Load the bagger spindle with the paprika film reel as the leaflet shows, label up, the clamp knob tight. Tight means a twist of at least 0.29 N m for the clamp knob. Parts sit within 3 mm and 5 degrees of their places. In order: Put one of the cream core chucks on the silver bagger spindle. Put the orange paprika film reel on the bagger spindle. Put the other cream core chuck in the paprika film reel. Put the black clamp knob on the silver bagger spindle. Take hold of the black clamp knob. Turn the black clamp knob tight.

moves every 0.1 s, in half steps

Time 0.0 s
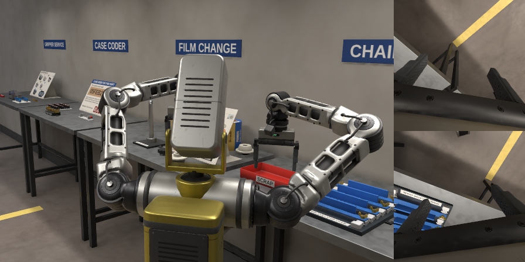C512 R564595562500600500403500523110e612553509 L490585609500600500403500523110e436542562

hold
B503500500
B512500500
B523500500
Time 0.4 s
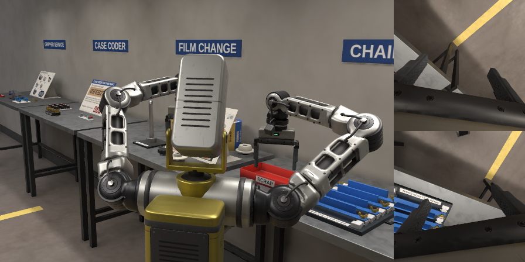C512 R565594564500600500403500523110e612553511 L490584612500600500403500523110e437542564

B535500500
B545500500
B553500500
B559500500
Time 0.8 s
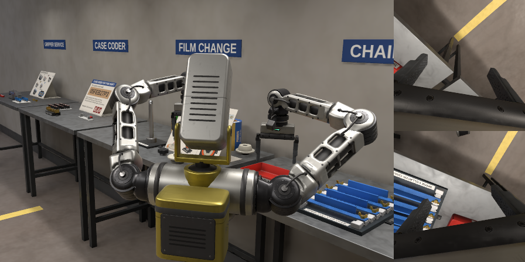C512 R570594585500600500403500523110e616553529 L495585632500600500403500523110e441542582

B563500500
B565500500
B565500500
B562500500
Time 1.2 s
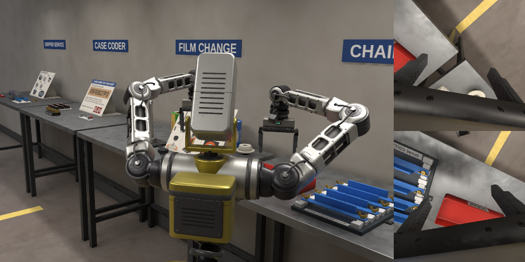C512 R576595613500600500403500523110e623553556 L502585660500600500403500523110e447542610

B558500500
B552500500
B543500500
B533500500
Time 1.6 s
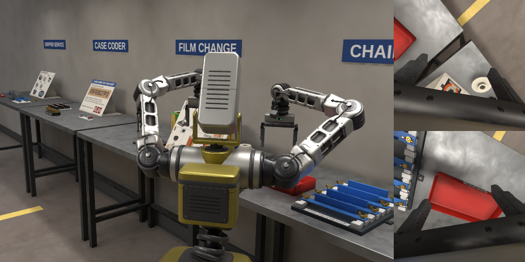C512 R581595634500600500403500523110e628553579 L507585681500600500403500523110e453542632

B523500500
B512500500
B503500497
B501500489
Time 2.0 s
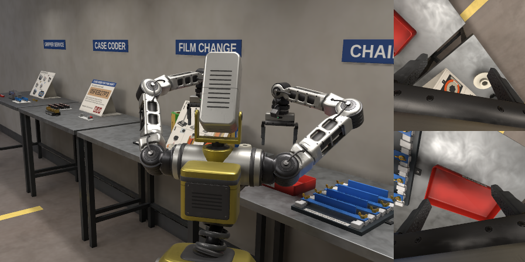C512 R583594637500600500403500524110e630553585 L508585685500600500403500524110e455542639

B503500478
B506500466
R502500500 L502502502 B508500456
R502500498 L502500500 B509499447
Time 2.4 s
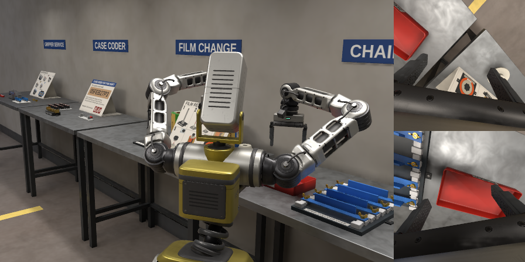C512 R592594632500600500406500534110e632553576 L523585688500600500406500534110e463542646

L502500500 B510499440
B511499433
L502500500 B512500428
B513500424
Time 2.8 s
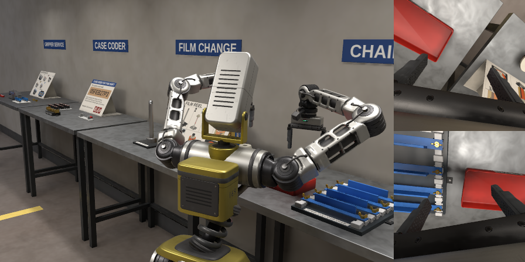C512 R606595619500600500415500553110e634553556 L551585688500600500415500553110e483542659

B513499422
B513499422
R502500498 B512499424
B512499427
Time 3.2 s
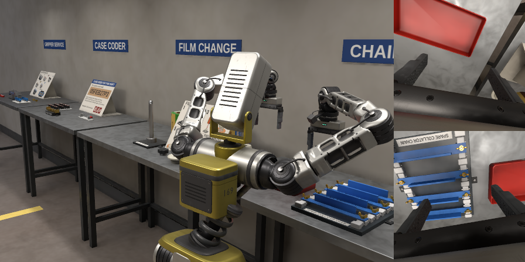C512 R619595601500600500430500572110e632553534 L582585682500600500430500572110e509542670

B511499432
B510499438
B509500445
R498500502 B507500454
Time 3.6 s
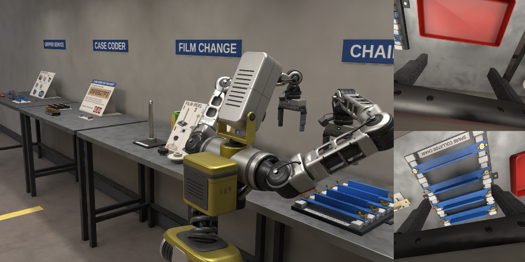C512 R626595586500600500444500583110e626553516 L604585672500600500444500583110e531542674

L498500502 B506500464
B504500474
B502500485
R500498502 L498500502
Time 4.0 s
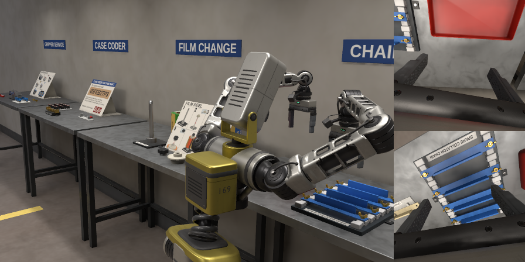C512 R628595580500600500450500587110e622553509 L612585667500600500450500587110e541542674

hold
L498500500
hold
hold
hold
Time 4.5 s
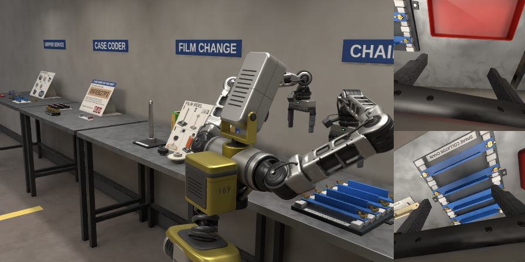C512 R628594580500600500450500587110e622553510 L611585667500600500450500587110e540542674

L494500517500498500490
L488500535502496498500
L480500556504490496500
L473500571505482493500
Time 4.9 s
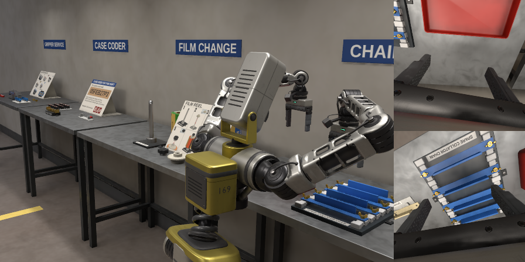C512 R628594580500600500450500587110e622553510 L609585675502600502447500585100e537543677

L468502586507474489500
L467502596511466487500
L466504600513460487500e450524539
L466506600515458486500e454530539
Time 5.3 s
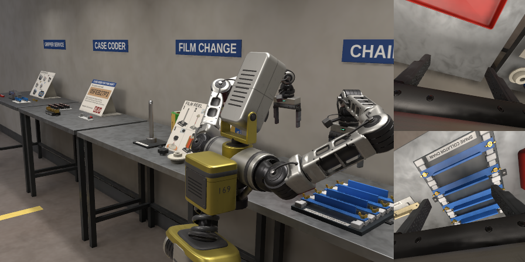C512 R628594580500600500450500587110e622553510 L602585695509599510428500569100e526546685

L466510602517458486500e457524531
L464508602519458488500e462526526
L462510600519458490500e470528525
L462514600519458492500e476530525
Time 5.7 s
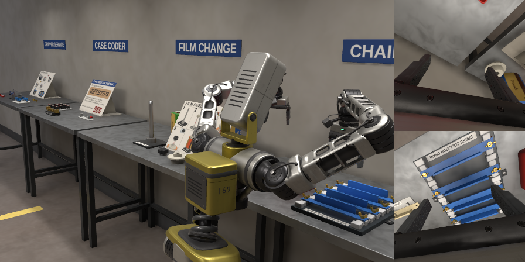C512 R628594580500600500450500587110e622553510 L594587717513596526409500543100e518553691

L462518600519458494500e482526520
L462520598522458496500e488526517
L462524598522458496500e494528517
L462526596522458498500e500534518
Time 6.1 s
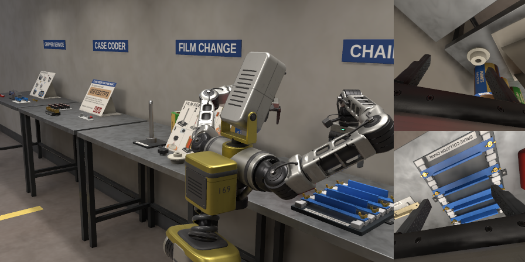C512 R628594580500600500450500587110e622553510 L585592739505590544401500512100e515559696

L459532595522458500500e510532517
L461538592522458502500e515528513
L461546586521458504500e523532512
L464554580521458504500e531534511
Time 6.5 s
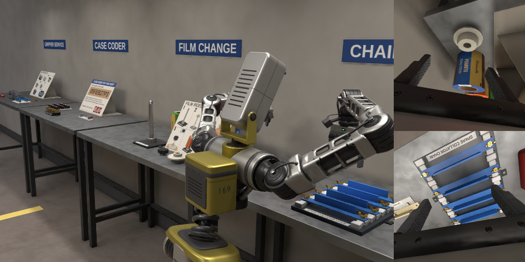C512 R628594580500600500450500587110e622553510 L577600759488582556402500479100e518566699

L467564572521460506500e539540510
L470570561519462508500e543546508
L478576544515470507500
L487574529511480505500
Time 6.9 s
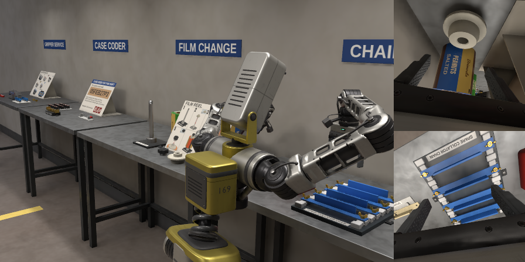C512 R628594581500600500450500587110e622553510 L570615773468573560412500453100e527575701

L493562515506488503500
L499544506502494502500
L500522502
hold
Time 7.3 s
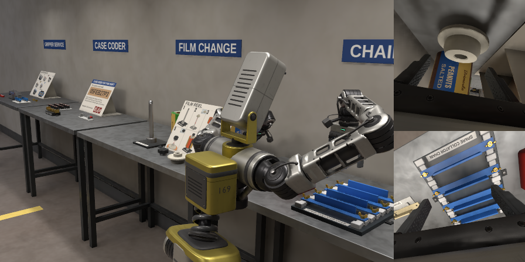C512 R628594580500600500450500587110e622553510 L569625775463571560415500448100e531580701

hold
L496510502500500498500
L493520507
L489526511
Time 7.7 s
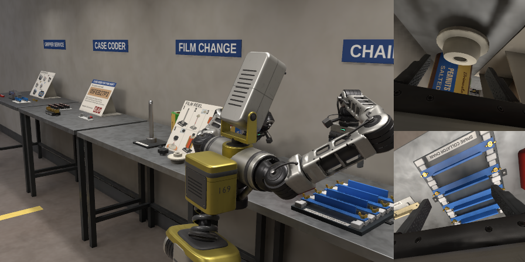C512 R628594580500600500450500587110e622553510 L568627776463571560415500448100e530581701

L491528513500498500500
L491528513
L495524511
L495516507
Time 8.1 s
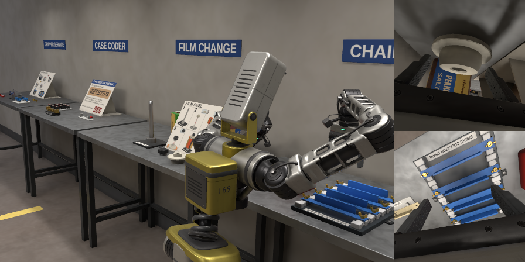C512 R628594580500600500450500587110e622553510 L566633778462571560415500447100e531584702

L498510504
hold
L500502500
hold
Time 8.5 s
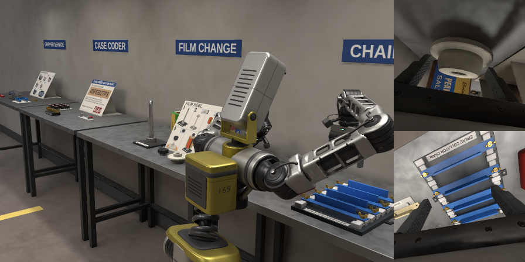C512 R628594580500600500450500587110e622553510 L566634779463571560415500447100e531585702

L500500500
L500500500500500500460
L500500500500500500460
L500500500500500500460
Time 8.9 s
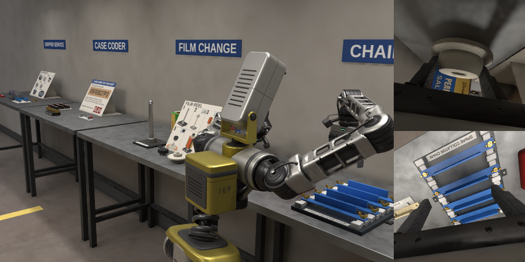C512 R628594580500600500450500587110e622553510 L566634779463571560415500447073e531585702

L500500500500500500490
L500496500500500500490
L500480500500500500490
L500460500502502500500
L502434498502506500500
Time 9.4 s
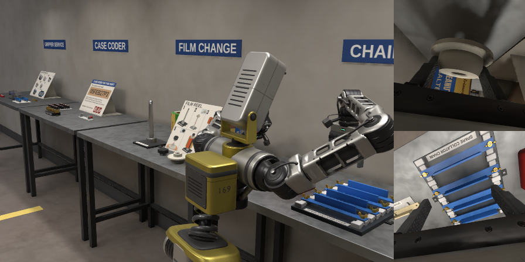C512 R628594581500600500450500587110e622553510 L566629779463571561415501448073e530583702

L504416496500514500500
L507400491500522500500
L509394487500530500500
L512392479500536500500
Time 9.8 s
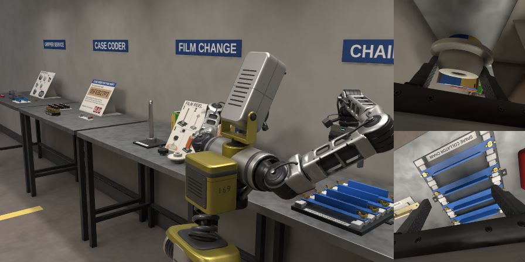C512 R628594581500600500450500587110e622553510 L568607777476571566406501465073e522574701

L517394468500542500500
L522400456500546500500
L524410443500546500500
L529424429502546500500
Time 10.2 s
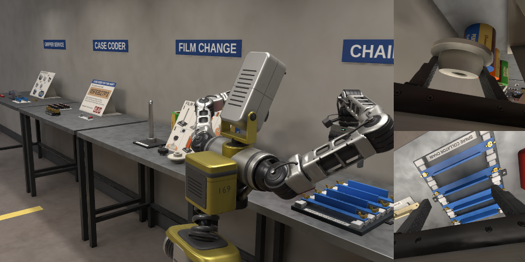C512 R628594581500600500450500587110e622553510 L573586766500571571400501499073e510568700

L534436416502546500500e457482490
L536450404500546502500
L538466396498548502500
L539484393498548500500
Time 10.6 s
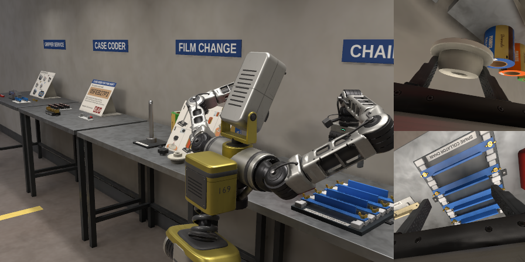C512 R628594580500600500450500587110e622553510 L580577745524570567406500534073e502566699

L539496391500546498500
L539506389500546500500
L539512389498548500500
L537522390498548500500e488506499
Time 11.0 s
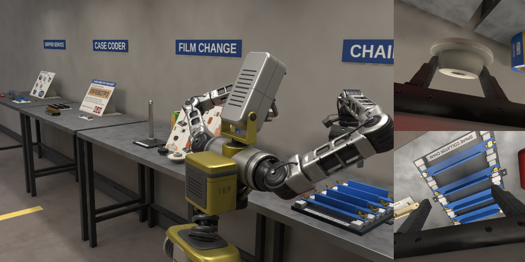C512 R628594581500600500450500587110e622553510 L588578721546570554424500565073e497568699

L537528390498548500500e490506501
L537532390498548500500e496508502
L535538392498548500500e502508504
L535542392498546500500e506506503
